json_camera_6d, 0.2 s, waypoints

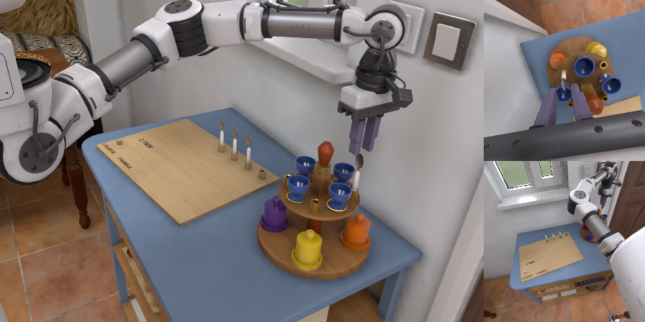R 230 -29 828, -3 86 51, -87 23 -44, 23. Base. Camera 644, 3 -86 -51
{"arm": {"position": [0.230, -0.029, 0.828], "rotation": [0.496, 0.456, -0.739, -0.868, 0.228, -0.442], "gripper": 0.023}, "base": [0.000, 0.000, 0.000]}

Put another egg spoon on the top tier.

{"arm": {"position": [0.209, -0.070, 0.842], "rotation": [0.519, 0.450, -0.727, -0.854, 0.240, -0.461], "gripper": 0.023}, "base": [0.000, 0.000, 0.000]}
